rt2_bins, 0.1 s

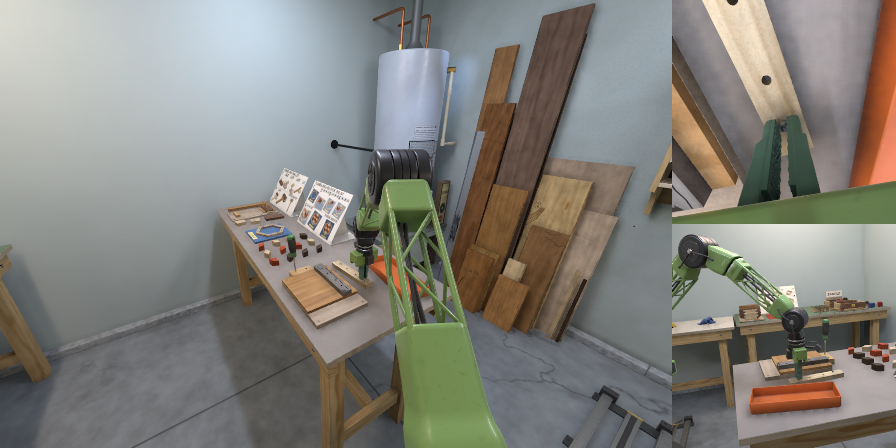R 952 -113 21, 0 0 -100, 38 -92 0, 9. Base. Camera 31 177 670, 91 -17 -38, -19 -98 0

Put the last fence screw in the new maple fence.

0 128 128 128 128 128 128 201 128 128 128
